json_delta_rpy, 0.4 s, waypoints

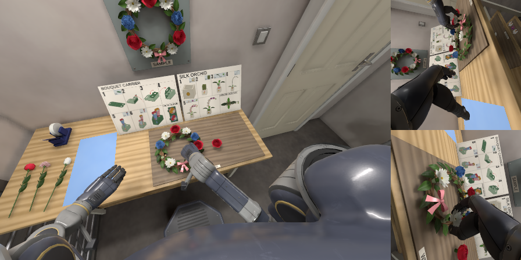R 371 -79 79, 26 -36 -90, 82 58 0, 25, tips 15 26 124, 24 67 125, 6 65 125, -10 41 61, -21 40 55. L 324 291 135, 64 24 -73, -44 89 -9, 96, tips 15 12 123, 21 -106 124, 4 -106 125, -13 -107 122, -28 -104 102. Base. Head -15 55. Camera 101 -18 708, 55 -15 -82, -26 -97 0

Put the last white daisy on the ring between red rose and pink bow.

{"right": {"position": {"x": 0.1, "y": -2.7, "z": -5.0}, "rotation": {"roll": -1.9, "pitch": 1.3, "yaw": 0.0}, "grip": 0.10, "thumb": {"thumb_x": 0.3, "thumb_y": 3.7, "thumb_z": -0.6}, "index": {"index_x": -0.2, "index_y": -1.3, "index_z": -0.2}, "middle": {"middle_x": -0.1, "middle_y": -2.0, "middle_z": -0.5}, "ring": {"ring_x": -0.1, "ring_y": 0.2, "ring_z": 0.4}, "little": {"little_x": 0.3, "little_y": 0.0, "little_z": -0.1}}, "left": {"position": {"x": 0.2, "y": 0.1, "z": -0.1}}, "base": {"forward": 0.1, "left": 0.1, "turn_left": 0.0}}
